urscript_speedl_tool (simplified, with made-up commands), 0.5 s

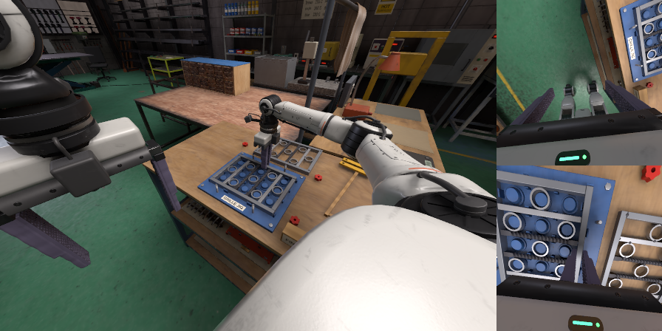R 75 456 567, 0 100 0, 57 0 82, 14. L -190 252 149, 0 100 0, 73 0 68, 128. Base. Head -43 39. Camera 1344, 0 63 77, 100 0 0

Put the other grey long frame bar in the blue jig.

right: speedl(in_tool([-0.001, -0.001, 0.004, 0.00, 0.00, 0.00]), a=5)
right: rq_move(198)
left: speedl(in_tool([0.000, 0.000, 0.000, 0.00, 0.00, 0.00]), a=5)
left: rq_move(0)
set_base([0.000, 0.000, 0.000])
set_head([0.00, 0.00])
